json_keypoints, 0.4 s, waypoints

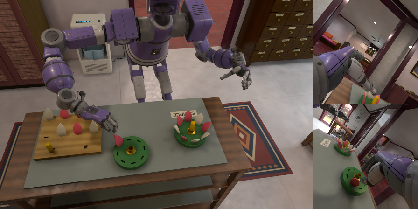R 480 -342 845, 32 33 -89, 49 74 45, 17, tips 16 30 124, 26 63 125, 7 63 125, -10 42 59. L 436 254 946, 40 -91 -12, -86 -33 -38, 96, tips 15 12 123, 21 -106 124, 4 -106 125, -13 -107 122. Base. Camera 1055 -346 1612, -63 23 -74, 30 95 3
{"right": {"points": [441.2, -381.7, 951.4, 470.3, -356.3, 836.3, 488.7, -328.4, 853.2], "thumb": [15.5, 30.2, 124.1], "index": [26.4, 62.7, 124.8], "middle": [6.6, 62.6, 125.0], "ring": [-10.0, 41.9, 58.7]}, "left": {"points": [388.1, 363.2, 960.4, 386.2, 235.0, 924.0, 486.4, 273.4, 968.0], "thumb": [15.0, 12.0, 123.1], "index": [21.1, -105.7, 124.2], "middle": [4.0, -106.2, 125.3], "ring": [-12.6, -106.9, 121.5]}, "base": [0.0, 0.0, 0.000]}

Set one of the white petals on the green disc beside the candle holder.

{"right": {"points": [443.2, -381.5, 960.1, 458.1, -378.6, 838.4, 466.1, -329.7, 851.3], "thumb": [15.7, 23.7, 124.3], "index": [24.8, 69.7, 125.6], "middle": [6.6, 69.9, 125.8], "ring": [-9.9, 39.9, 66.1]}, "left": {"points": [388.4, 363.0, 960.0, 386.4, 234.8, 923.7, 486.6, 273.2, 967.6]}}
